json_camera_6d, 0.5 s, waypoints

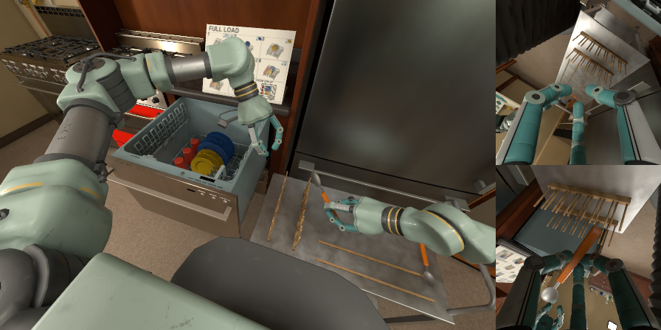R 246 133 556, -49 6 87, -72 54 -44, 10, tips 0 -19 147, 7 6 145, -10 6 144. L 56 -49 542, 36 82 44, -54 -20 82, 26, tips 0 21 147, 18 -10 147, -18 -10 147. Base. Head 20 48. Camera 920, 0 -67 -74
{"right": {"position": [0.246, 0.133, 0.556], "rotation": [0.498, 0.838, 0.224, -0.717, 0.543, -0.437], "gripper": 0.010, "thumb": [0.000, -0.019, 0.147], "index": [0.007, 0.006, 0.145], "middle": [-0.010, 0.006, 0.144]}, "left": {"position": [0.056, -0.049, 0.542], "rotation": [-0.762, 0.534, -0.366, -0.536, -0.205, 0.819], "gripper": 0.026, "thumb": [0.000, 0.021, 0.147], "index": [0.018, -0.010, 0.147], "middle": [-0.018, -0.010, 0.147]}, "base": [0.000, 0.000, 0.000], "head": [0.349, 0.836]}

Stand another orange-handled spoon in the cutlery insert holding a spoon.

{"right": {"position": [0.218, 0.115, 0.557], "rotation": [0.530, 0.784, 0.323, -0.645, 0.620, -0.446], "gripper": 0.000, "thumb": [0.000, -0.004, 0.140], "index": [0.005, -0.005, 0.141], "middle": [-0.012, -0.001, 0.144]}, "left": {"position": [0.128, -0.023, 0.507], "rotation": [-0.584, 0.611, -0.535, -0.624, 0.085, 0.777], "gripper": 0.026, "thumb": [0.000, 0.022, 0.147], "index": [0.018, -0.010, 0.146], "middle": [-0.018, -0.010, 0.147]}, "base": [0.000, 0.000, 0.001], "head": [0.350, 0.836]}
